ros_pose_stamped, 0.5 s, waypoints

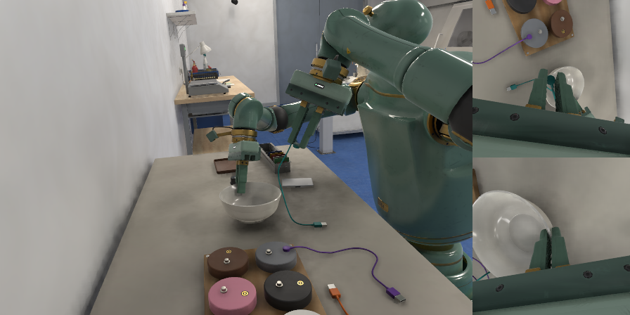R 577 46 65, 18 35 -92, 25 -92 -30, 4. L 472 241 237, 45 7 -89, 78 -51 35, 13. Camera 641 867 419, -7 -95 -31, -99 10 -8
right_pose: {position: {x: 0.5770, y: 0.0455, z: 0.0649}, orientation: {x: -0.974, y: -0.110, z: -0.109, w: 0.167}}
right_gripper: {position: 0.0037}
left_pose: {position: {x: 0.4721, y: 0.2408, z: 0.2369}, orientation: {x: 0.842, y: 0.487, z: 0.219, w: 0.084}}
left_gripper: {position: 0.0128}

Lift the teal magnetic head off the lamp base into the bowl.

right_pose: {position: {x: 0.5789, y: 0.0742, z: 0.0514}, orientation: {x: -0.976, y: -0.110, z: -0.106, w: 0.156}}
right_gripper: {position: 0.0000}
left_pose: {position: {x: 0.4152, y: 0.2151, z: 0.3230}, orientation: {x: 0.815, y: 0.514, z: 0.216, w: 0.157}}
left_gripper: {position: 0.0000}
